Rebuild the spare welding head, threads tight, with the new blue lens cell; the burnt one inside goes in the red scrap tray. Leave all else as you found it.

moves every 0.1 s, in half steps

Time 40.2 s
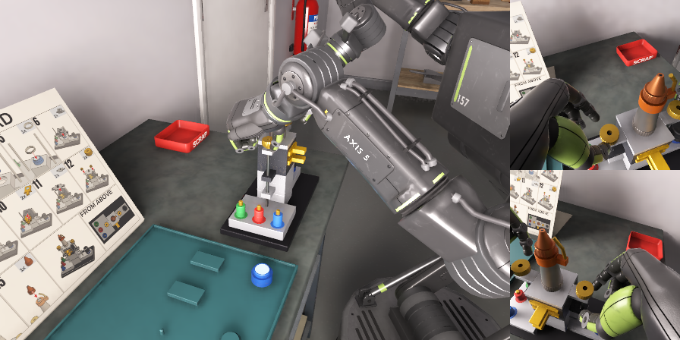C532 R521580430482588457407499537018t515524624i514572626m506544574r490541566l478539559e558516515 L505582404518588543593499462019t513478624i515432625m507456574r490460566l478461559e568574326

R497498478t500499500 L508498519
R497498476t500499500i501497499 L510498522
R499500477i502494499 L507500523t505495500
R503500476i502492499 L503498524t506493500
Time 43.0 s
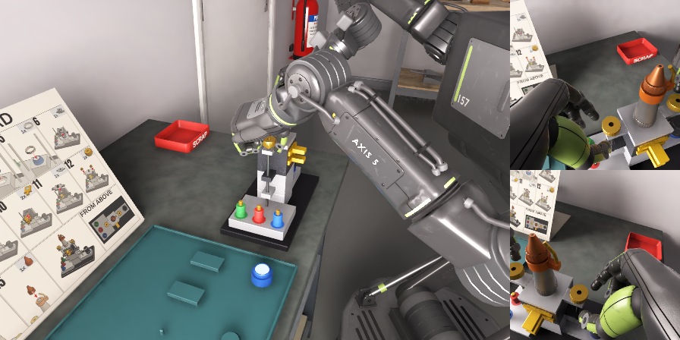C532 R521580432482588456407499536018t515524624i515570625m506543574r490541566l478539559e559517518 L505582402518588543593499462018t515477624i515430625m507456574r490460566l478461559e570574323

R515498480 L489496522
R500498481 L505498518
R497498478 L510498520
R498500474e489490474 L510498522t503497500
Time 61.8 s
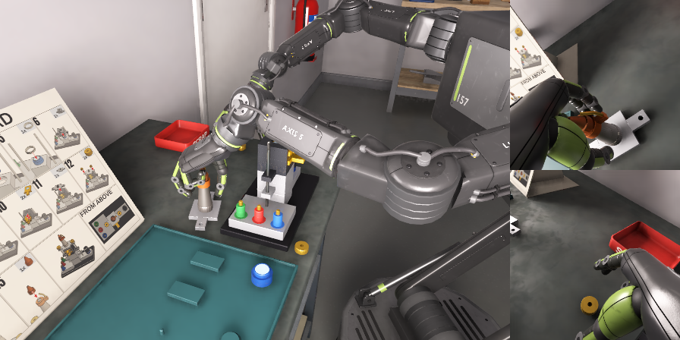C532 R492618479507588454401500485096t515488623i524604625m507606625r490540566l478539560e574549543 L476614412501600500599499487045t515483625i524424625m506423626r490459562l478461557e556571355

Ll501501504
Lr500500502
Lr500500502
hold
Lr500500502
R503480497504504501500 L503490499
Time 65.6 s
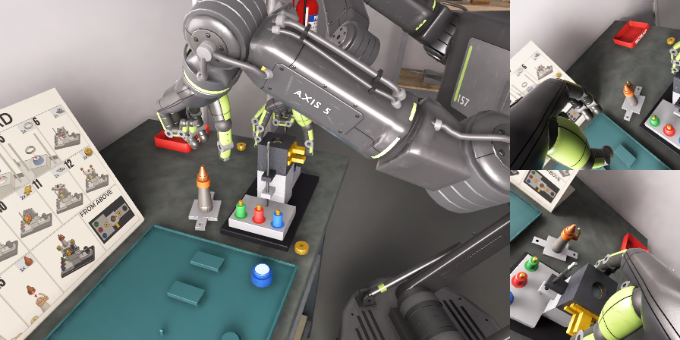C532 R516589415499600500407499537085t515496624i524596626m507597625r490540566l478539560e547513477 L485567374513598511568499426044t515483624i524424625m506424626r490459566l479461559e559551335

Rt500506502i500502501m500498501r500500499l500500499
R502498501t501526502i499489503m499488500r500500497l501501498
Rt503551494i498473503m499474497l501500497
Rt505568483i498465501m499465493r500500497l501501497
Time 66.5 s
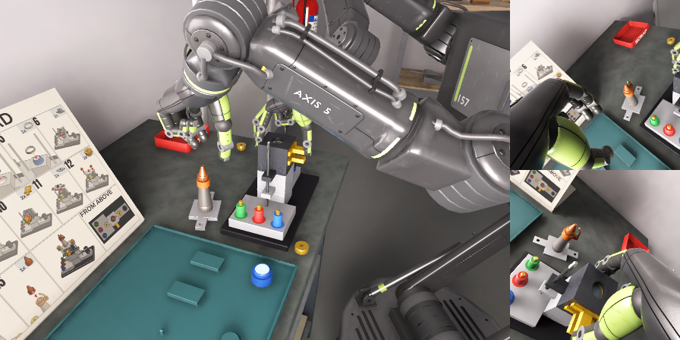C532 R516589414499600500407499537081t515500625i523596627m506595625r490540560l479540554e547513477 L485567374513598511568499427044t515483624i524424625m506424626r490459566l479461559e559551335

Rr500501497l500501498
Rl500501498
Rl500501498
R501490503r500501499
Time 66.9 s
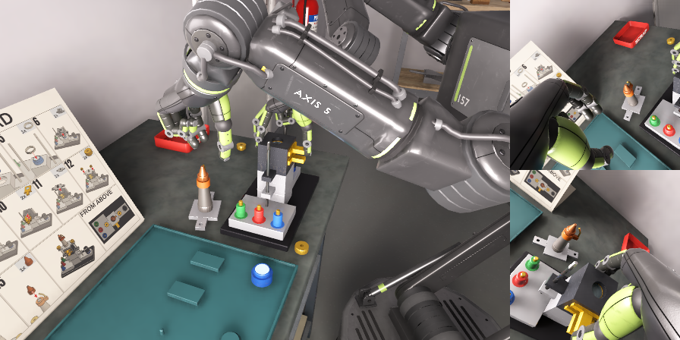C532 R516589414499600500407499537081t515500625i523596627m506596625r490541557l478541552e547513477 L485567374513598511568499426044t515483624i524424625m506424626r490459566l479461559e559551335

R501474503l500501499
R501450503m500465493r500501499
R504430501r500501499
R504420501r499501499
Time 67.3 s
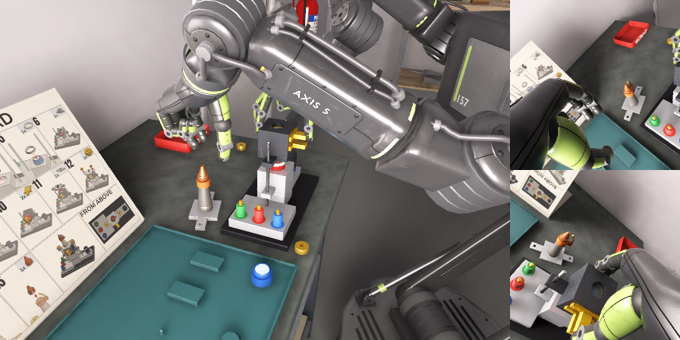C532 R516579414499600500407499537081t515500625i524596627m507596625r490542556l478542551e549510479 L485567374513598511568499427044t515483624i524424625m506424626r490459566l479461559e559551335

R502416501i498469500r499502499
R510424514500496500500
R525434533500490500500e529470547
R542454559500486500500e531476573
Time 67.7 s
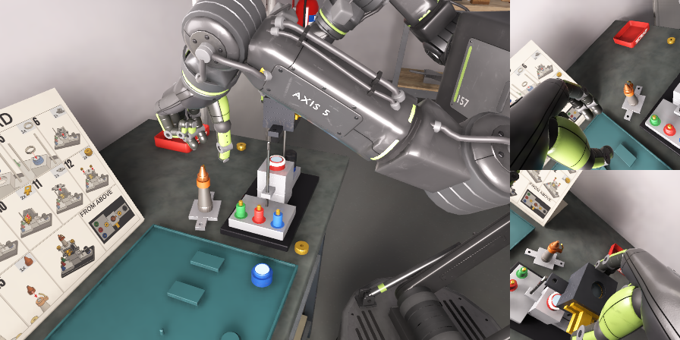C532 R519564419499600500405499533081t514500625i524596627m507596625r490543556l478542551e554503484 L485567374513598512568499427044t515483624i524424625m506424626r490459566l479461559e559551335

R552478581499484502500e531490594
R549494595500482500500
R540500599500482500500
R525508600500484500500
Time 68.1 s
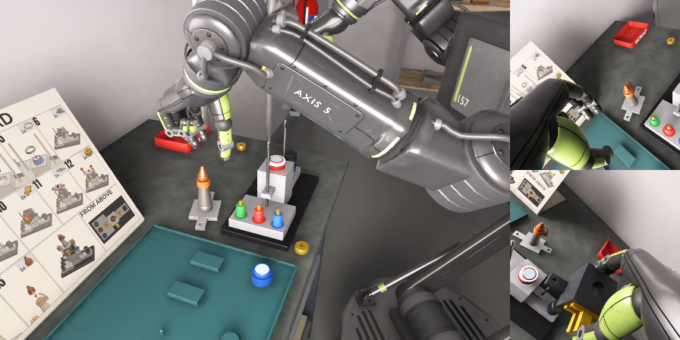C532 R528564439499600499402499520081t514500625i524596627m507596625r490543556l478542551e561504507 L485567375513598511568499426044t515483624i524424625m506424626r490459566l479461559e559551335

R508520599502484501500
R495536595502482501500e541560603
R485550586502482501500
R481564572500482500500
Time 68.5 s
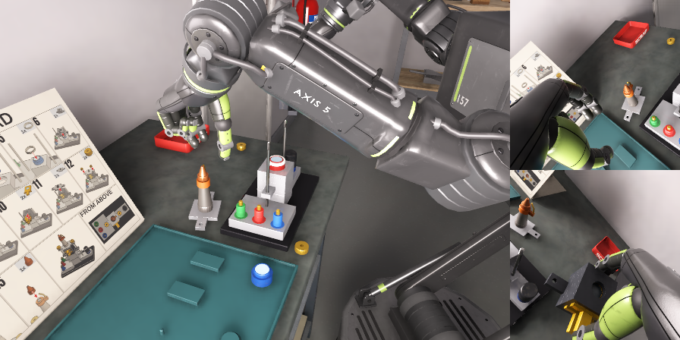C532 R526574459499600500400499507081t514500625i524596627m507596625r490543556l478542551e570517530 L485567375513598511568499427044t515483624i524424625m506424626r490459566l479461559e559551335

R481576559500484500500
R485586546502484501500t506567481
R490592532502482501500
R494594519499482502500e512550523
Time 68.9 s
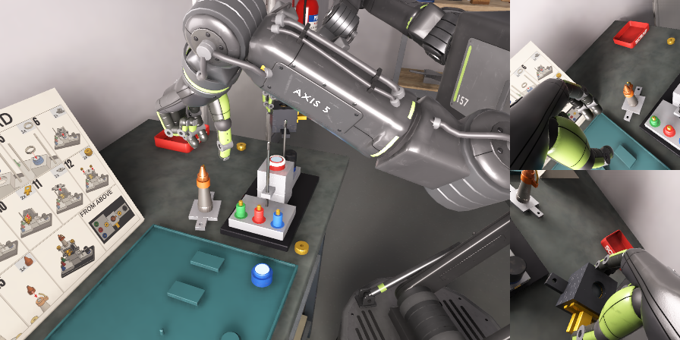C532 R523594468499600500400499494081t515500625i524596627m507596625r490543556l478542551e575533541 L485567375513598511568499427044t515483624i524424625m506424626r490459566l479461559e559551335

R496596511499484502500e504550514
R501582504499488502500e498544508
R502562501500494500500i498470500e491534501
R501538496e490516499
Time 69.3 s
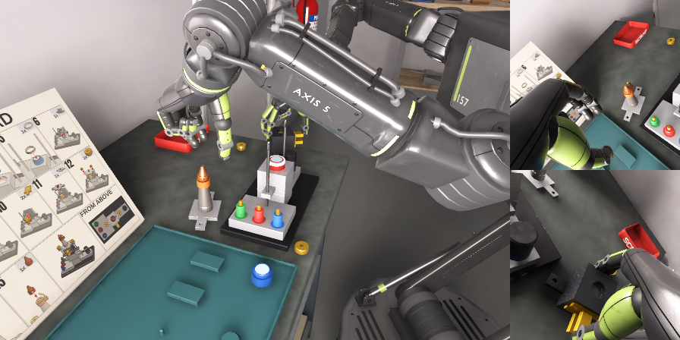C532 R522611470500600500401500486081t515500625i524596627m507596625r490543556l478542551e575542543 L485567375513598511568499426044t515483624i524424625m506424626r490459566l479461559e559551335

R501522496499498502500t505562486i498473501m499468495
R501508498t501529499i499488501m499485499
R503500499t500499500i500500501m500501500
R503500499t500497500i500502500m500502500
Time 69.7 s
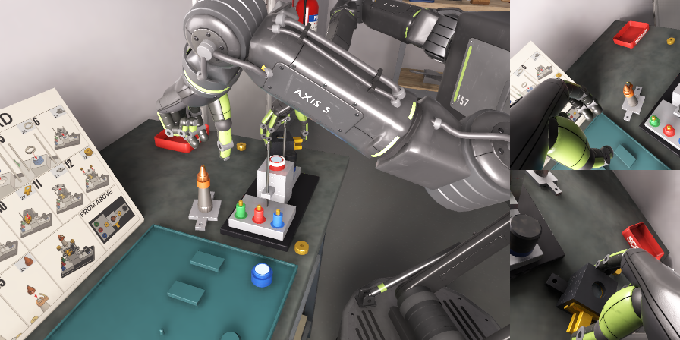C532 R522613469499600500401499485085t515498625i524599626m507597625r490543556l478542551e574544543 L485567375513598511568499427044t515483624i524424625m506424626r490459566l479461559e559551335

Rt500496500i500503500m501504500
Rt500494499i500503499m500510500r500499502l500499501
Rt501493498i500505498m500509500r500498506l501498505
Ri500506498m499505500r500498504l500499503
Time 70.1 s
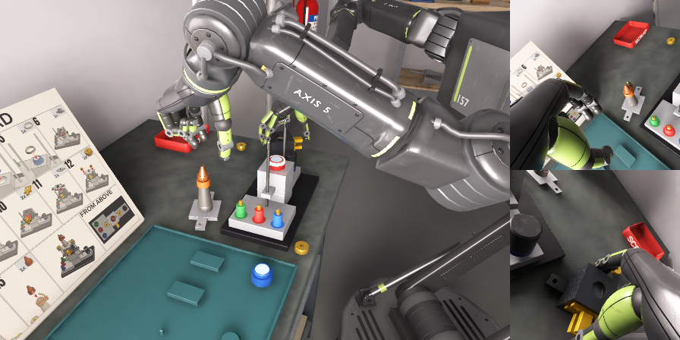C532 R522614469499600500401499485096t515490624i524603625m507606626r490542559l478540554e574544542 L485567375513598511568499427044t515483624i524424625m506424626r490459566l479461559e559551335

Ri500504499r501497504l501498506
Ri500501500r501498504
Rl501499504
Rr500500502
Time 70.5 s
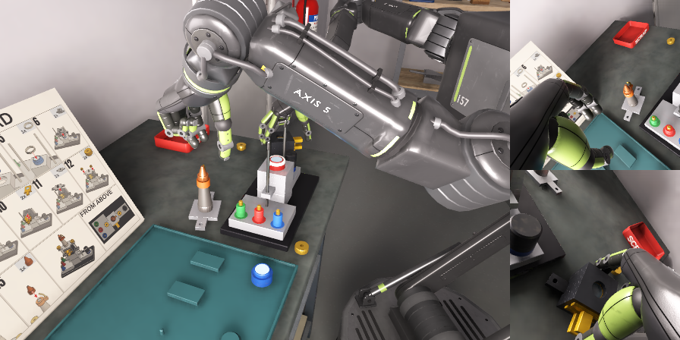C532 R522614469499600500401499485096t515488623i524606624m506606626r491539564l479539559e574544542 L485567375513598511568499427044t515483624i524424625m506424626r490459566l479461559e559551335

Rr500500502l500500501
Rl500500501
Rr500501501
Rr499501501
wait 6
R503484499
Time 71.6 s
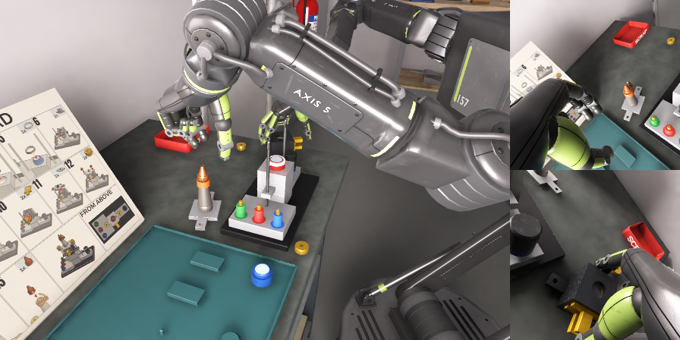C532 R522614469499600500401499485096t515488623i524606624m506606626r490540566l478539560e574544542 L485567375513598511568499427044t515483624i524424625m506424626r490459566l479461559e559551335

R503468499502502501500t500510502i500495501m500494500
R503450499502504501500i500488501m500488500
R501436496503506499500t500509501i500488501
R499420489504512499500t500505500i500496500m500496500
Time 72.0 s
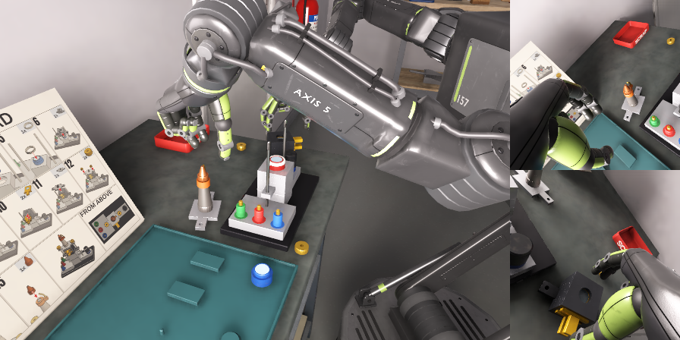C532 R522602469499600501401499489081t515498625i524594626m506595626r490540566l478539560e575541543 L485567375513598511568499426044t515483624i524424625m506424626r490459566l479461559e559551335

R498410479506518500500t500503500i500498500m500496500e472442468
R497408463507520498500t500504501i500498500
R493414449507520498500t500517501i500490500m500490499r500500498l500500498
R489428436507520498500t500506500i500499500m500498500r501500500l501500500
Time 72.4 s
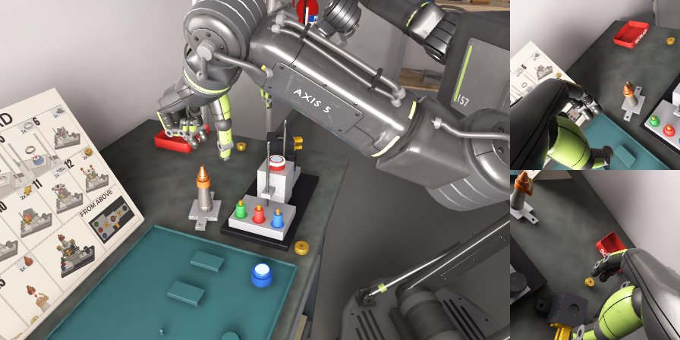C532 R521584461500600506400500504066t515508626i524588626m506589625r490540565l478539559e567528533 L485567375513598511568499427044t515483624i524424625m506424626r490459566l479461559e559551335

R487442422507518498500t500517499i500494500m500493499r500500498l501500498
R486458412506518500500t499491499i500505500m500504500r500500501l500500501
R486472405508520501500l500500501e446452380
R485486403506520500500e452464374
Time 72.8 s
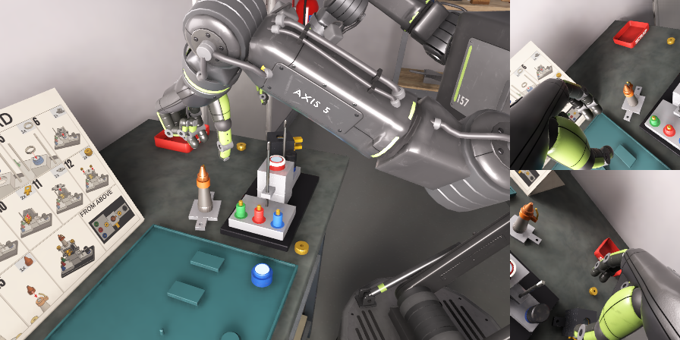C532 R517576442502599511402500519072t515504625i524592626m506591625r490540565l479539560e555516511 L485567375513598511568499426044t515483624i524424625m506424626r490459566l479461559e559551335

R483492402506518500500r500500501e460478374
R483498402506518500500e468490375
R483498407506518500500
R488498419504516499500
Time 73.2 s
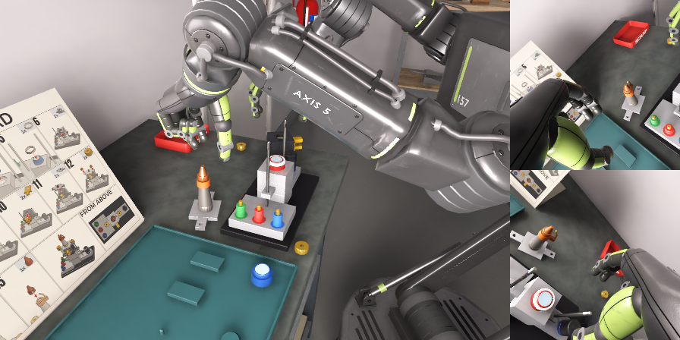C532 R513576421505599515405500532076t514502625i524592626m506592625r490540566l479539560e548512484 L485567374513598511568499427044t515483624i524424625m506424626r490459566l479461559e559551335

R491498436504514499500
R496498465
hold
R501498504
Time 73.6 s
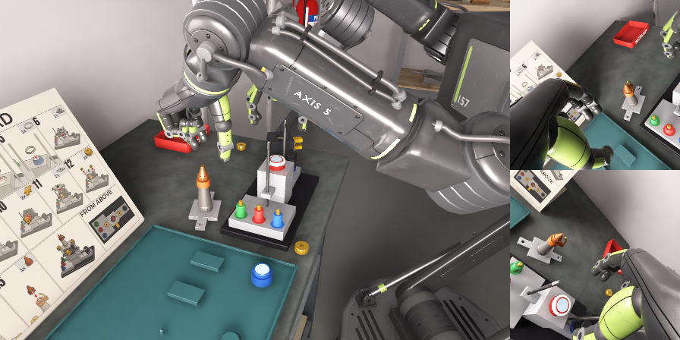C532 R512576414506598517407500537076t514502625i524592626m506592625r490540566l479539560e547513472 L485567374513598511568499427044t515483624i524424625m506424626r490459566l479461559e559551335

hold
hold
hold
R501500503
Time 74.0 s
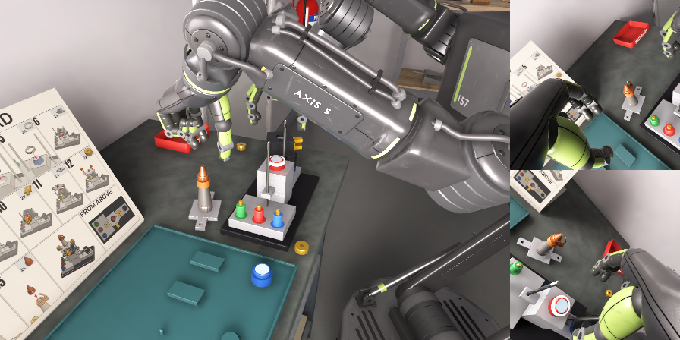C532 R512576415506598516407500536076t514502625i524592626m506592625r490540566l479539560e547513472 L485567374513598511568499427044t515483624i524424625m506424626r490459566l479461559e559551335

R501500504
R501498504
hold
hold
R502522501
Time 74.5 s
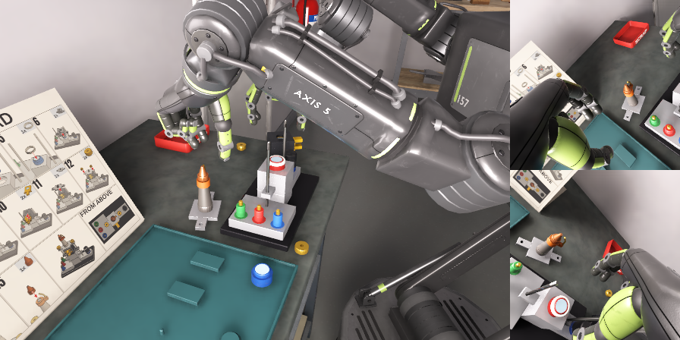C532 R512576415506598516407500536076t514502625i524592626m506592625r490540566l479539560e547513473 L485567374513598511568499427044t515483624i524424625m506424626r490459566l479461559e559551335

R502548501
R501566503
R501572503
R504576501
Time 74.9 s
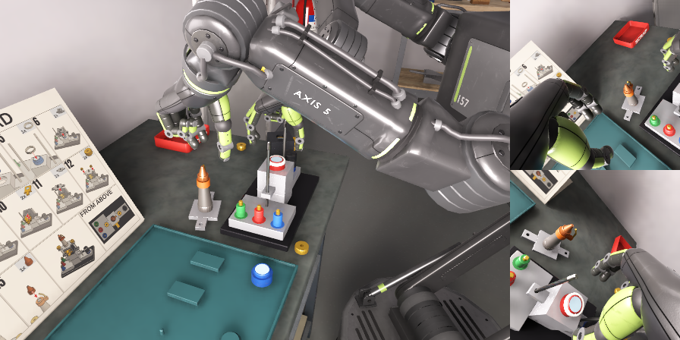C532 R512589415506598516407500536076t514502625i524593626m506592625r490540566l479539560e544520471 L485567374513598511568499427044t515483624i524424625m506424626r490459566l479461559e559551335

R504572501
R502558501
R502542501t501505500i500496500m500494500
R501524503t501511500i500490500m500488500
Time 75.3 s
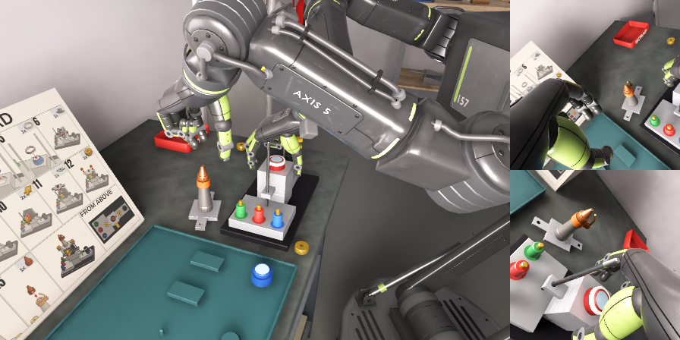C532 R512602415506598516407500536074t515502625i524592626m506591625r490540566l479539560e541527469 L485567374513598511568499426044t515483624i524424625m506424626r490459566l479461559e559551335

R501508503t500511500i500490500m500488500
Rt500511500i500490500m500488500
Rt500499500i500489500m500501500
Rt501511499i500496499m500495499r500500499l500500499
Rt503536492i499485498m500483495r500500497l500500498
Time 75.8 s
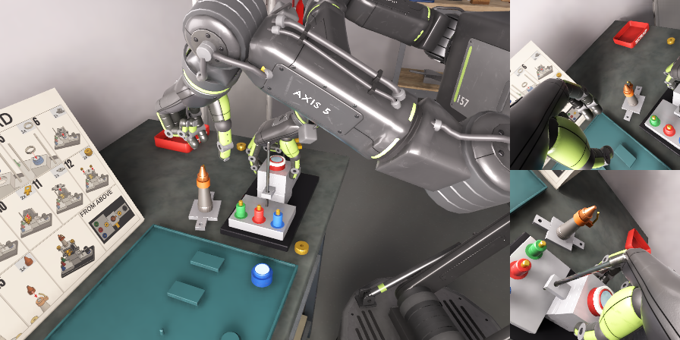C532 R512604415506598516407500536057t515509625i524581626m506582625r490540566l479539560e541527469 L485567374513598511568499426044t515483624i524424625m506424626r490459566l479461559e559551335

Rt506558477i498475494m499472490l501500497
Rt507561472i497470492m499469488r500500497
Rt507562470i497466490m499466487r500500497l501501497
Rm499465487r500500497
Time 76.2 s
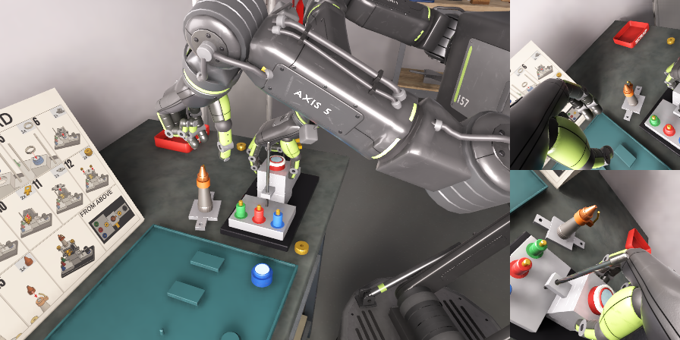C532 R512604415506598516407500536053t516513624i524581625m506581625r490540562l479539557e541527469 L485567374513598511568499427044t515483624i524424625m506424626r490459566l479461559e559551335

R501494503r500500497l500500498
R502480501t506559473i497469492m499468489r500500497l500500498
R502460501t505554478i498473494m501472491l500500498
R504438501t504547484i498477496m501476493r500501497l500501498
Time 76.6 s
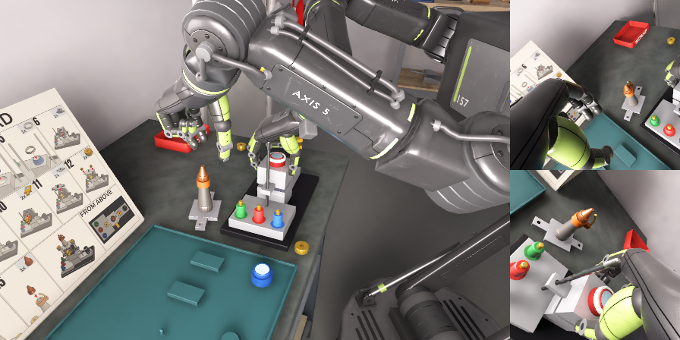C532 R512600415506598516407500536053t516512625i524580625m505580625r490540559l479540554e542525470 L485567374513598511568499426044t515483624i524424625m506424626r490459566l479461559e559551335

R504420501t502541488i498480497m501479494l500501498
R502414501t501536491i498482497m500480495
R502414501t501533492i499483497m500482495r500501499l500501499
R501416503t501532492l500501499
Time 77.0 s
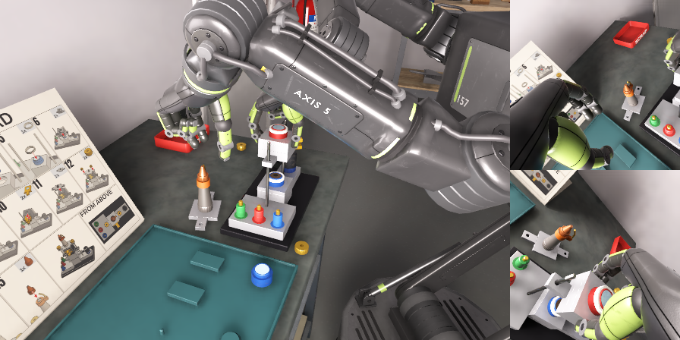C532 R512584415506599516407499536054t515512625i524581625m506581626r490541557l478541552e545517472 L485567374513598511568499427044t515483624i524424625m506424626r490459566l479461559e559551335

R500420506t502536491i499482497m499480494r499502499
R502428526500496500500t503546485i498477495m499475492
R503442551500494500500t505555479i497472494m499471490e518470556
R497468583500492500500t504557476i497471493m499470489e516482581
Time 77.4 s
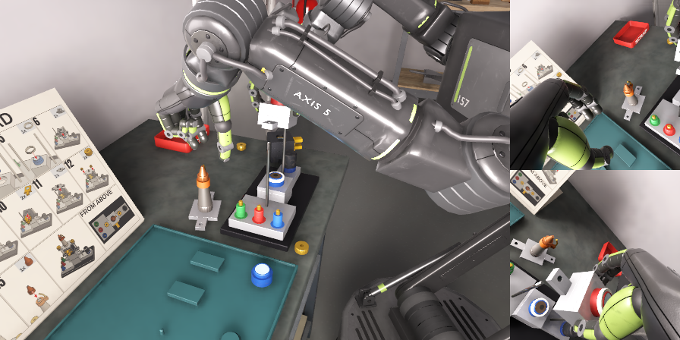C532 R512569419505599516406500534053t518512625i524580625m506579626r490542556l478542551e549510479 L485567374513598512568499427044t515483624i524424625m506424626r490459566l479461559e559551335

R488492603500490500500
R469518610502490501500t497557477i498473493m499475490
R447538607504490501500t498557479i498475494
R434556582503490503500t504548484i497476495m500489496
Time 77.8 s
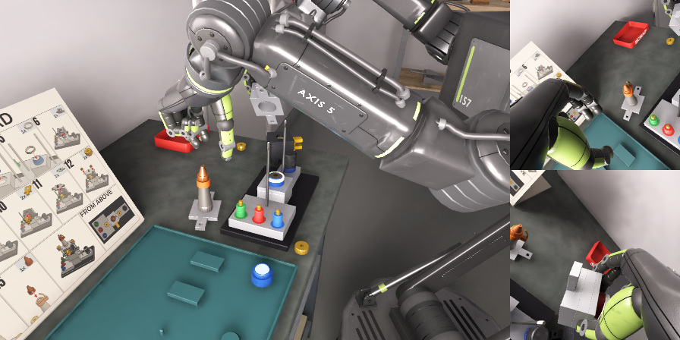C532 R507571440505599516404501528047t514513624i525581625m505569623r490543556l478542551e551513499 L485567375513598511568499426044t515483624i524424625m506424626r490459566l479461559e559551336

R437558553503490503500t505539489i497479496m501491497
R443568534501490503500t504531493i498482497m501494498
R450578524501490503500t503526495i498484498m501496499
R460590519501490503500t502523496i498485498m500495499
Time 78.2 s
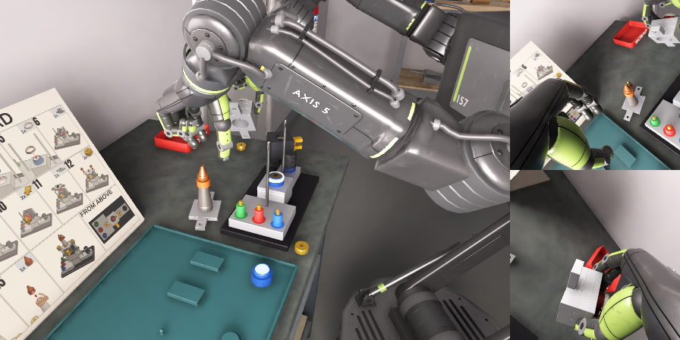C532 R493586450503598517402500520048t517514624i525583625m506570623r490543556l478542551e548523505 L485567374513598511568499427044t515483624i524424625m506424626r490459566l479461559e559551335

R469598513499490502500t501524495i498481497m500494498e481548500
R481602508499490502500t502532493i497478497m500490497e482548496
R489598503499490502500t503541488i497473495m500486495e483550495
R498582499t504548483i497470493m500483493e485546493
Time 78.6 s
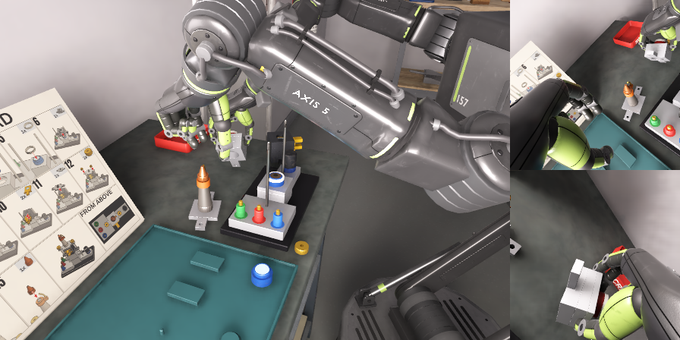C532 R488607452501598518401499513048t517513624i524582625m505569623r490543556l478542551e545533505 L485567375513598511568499427044t515483624i524424625m506424626r490459566l479461559e559551335

R503564499498496499500t503551481i497472494m500485495e490532493
R506568506t503554479i497472493m500485495e490534493
R500548506t502540487i496477496m500493498e493526496
R502516501t504509499i498487500m500507504e497510497
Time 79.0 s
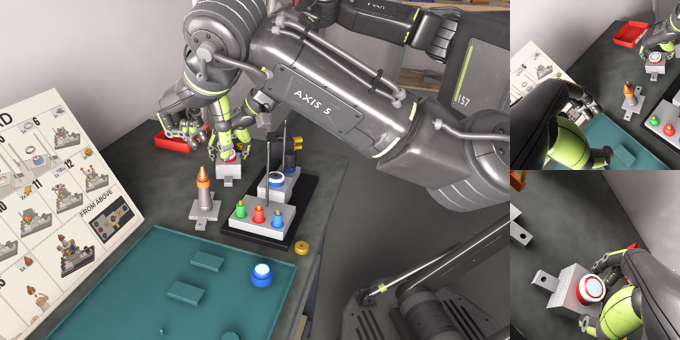C532 R487616452501599517401499511037t514520624i526587625m505556616r490543556l478542551e543538504 L485567375513598511568499426044t515483624i524424625m506424626r490459566l479461559e559551336

R506516502t504492500i499495500m500512505
Rt504490500i500497500m500514505
Rt503489500i500499500m500516506
Rt500484500i499510500m500535508r500500503l501498502
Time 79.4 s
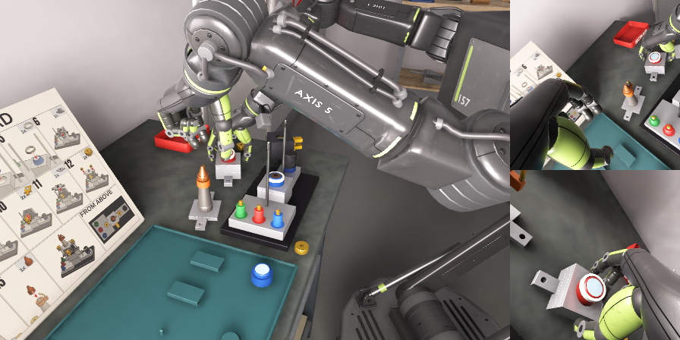C532 R487617452500599517401498511047t518511624i526588625m505558615r490543556l478542551e543538504 L485567374513598511568499427044t515483624i524424625m506424626r490459566l479461559e559551335

Rt498489500i498511500m501541508r500499504l501497503
Rt498494500i497511499m502549507r500498507l501498506
Ri498499500m503543504r500499504l500499503
Ri500495500m503538502r500500504l500500502
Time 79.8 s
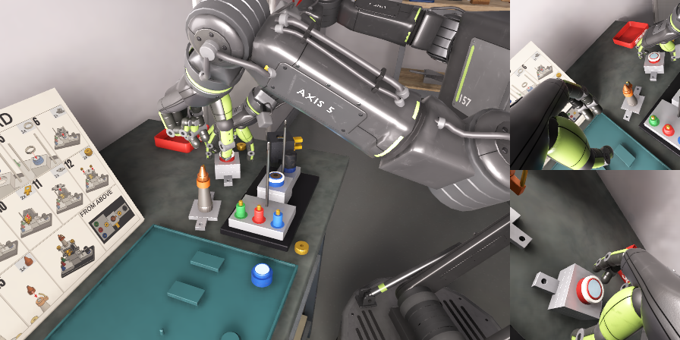C532 R487615451498598517401496511080t516501624i523599625m506593620r490541562l479539556e543538504 L485567374513598511568500427044t515483624i524424625m506424626r490459566l479461559e559551336

Ri500494500m503527501r500500502l500500502
R502502501i500496500m500489503r500500502
R506494500500500500500m499477504r500500502
R507480498m498477503l501500502
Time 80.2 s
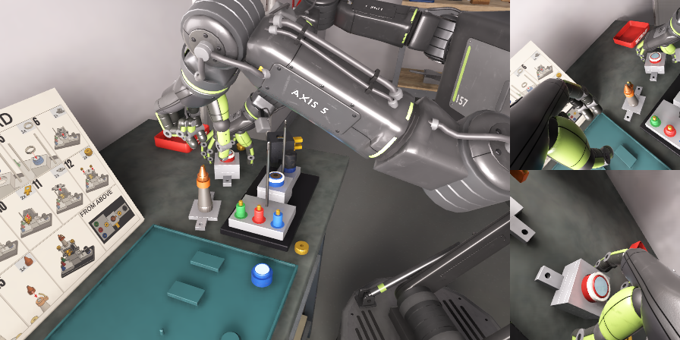C532 R487619452501598517401499511083t515501624i524593625m508604625r490541564l478539558e543539504 L484567375513598511568499426044t515483624i524424625m506424626r490459566l479461559e559551335

R504462499r500499501
R503450499r500499501
R502450501m500497500
R502462501m500499500
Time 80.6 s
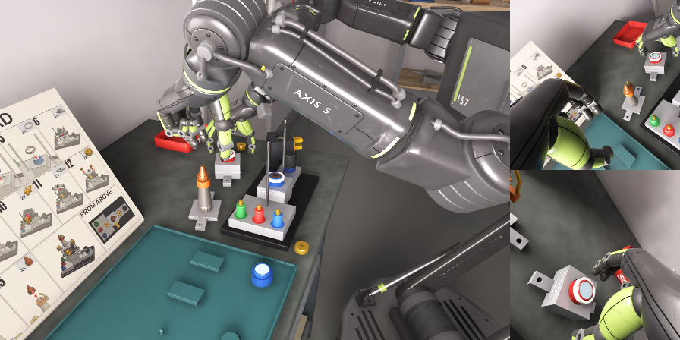C532 R488610452501598517401499511077t516501624i523593625m506593625r490540566l479539559e545535506 L485567375513598511568499427044t515483624i524424625m506424626r490459566l479461559e559551335

R502482501t499501500
hold
hold
Rt500500501i500501500m500499500
Rt500497501i498504501m499486497
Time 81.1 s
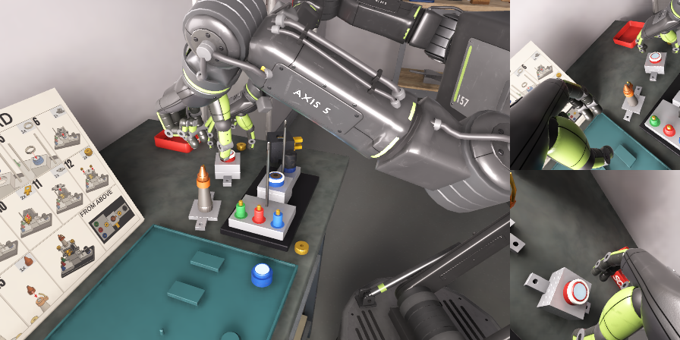C532 R488608452501598517401499511076t515501624i523593625m506592625r490540566l479539560e545534506 L485567375513598511568499427044t515483624i524424625m506424626r490459566l479461559e559551335

Rt500492500i495509500m499467484
Rt500489499i493511499m499455461
Rt501490498i494508498m501467455
Rt500494499m501484470
